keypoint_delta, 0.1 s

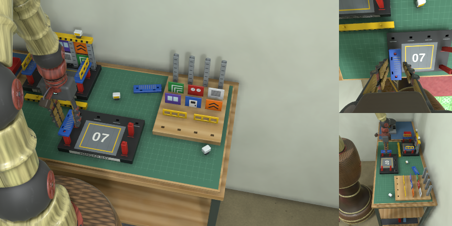R -317 987 806, 0 100 0, 98 0 -21, 47. Base. Camera 1094, 0 76 65, 100 -1 0

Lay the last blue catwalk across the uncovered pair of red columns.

R500495501 B500500500
